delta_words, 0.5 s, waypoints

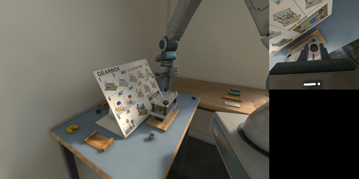R 162 246 630, 0 100 -1, 89 0 46, 33. Base. Camera 1231, -1 37 93, 100 1 0

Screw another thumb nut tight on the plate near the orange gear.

R right 0 ccw 70 tipleft 1
